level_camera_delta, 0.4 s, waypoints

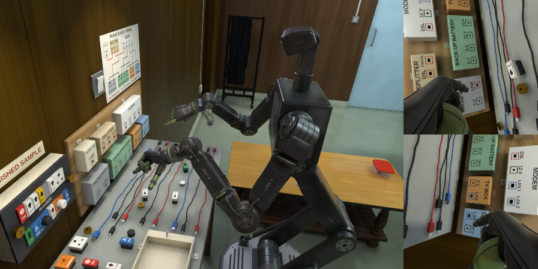R -105 653 1377, -41 68 61, -83 0 -56, 72, tips 15 -12 123, 15 105 124, 6 43 75, -10 40 66, -22 39 60. L -186 642 861, -59 66 -47, 62 -1 -78, 72, tips 15 12 123, 15 -105 124, 6 -43 75, -10 -40 67, -21 -39 60. Base. Camera 794, 2 46 89, 100 -5 0

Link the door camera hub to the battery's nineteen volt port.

R503498499500500500501t500500500i500500501m500500500r500500500l500500501 L503498499500500500500t500500500i500500501m500500500r500500500l500500501 B517491491
